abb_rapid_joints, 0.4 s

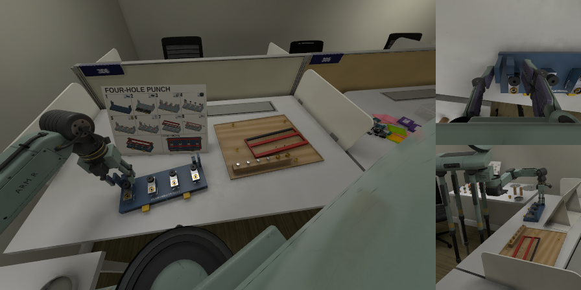R joints -76 93 78 120 -99 -99 149, 622 112 75, 0 0 -100, -24 -97 0, 54. Torso joints 563. Base. Head -32 48. Camera 224 -42 540, 57 -36 -74, -53 -85 0
MoveAbsJ [-75.8,93.3,77.6,119.9,-99.1,-99.1,148.7], vmax, fine, tool0;
g_MoveTo 54.3;
Set_torso [562.5];
Set_base [0.0,0.0,0.0];
Set_head [-32.1,48.0];

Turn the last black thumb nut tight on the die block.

MoveAbsJ [-82.6,93.1,76.2,126.7,-100.7,-99.1,148.7], vmax, fine, tool0;
Set_torso [561.0];
